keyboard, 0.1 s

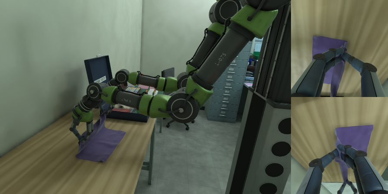R -213 418 956, -14 98 -17, 96 9 -27, 0, tips 0 -6 145, 12 3 147, -12 0 146. L -256 436 710, -4 100 0, -99 -4 11, 0, tips 0 15 143, 12 1 145, -12 2 144. Base. Camera 1356, 1 31 95, 100 -5 0

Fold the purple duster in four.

R> d6 f4 s1 L> d5 f3 s1
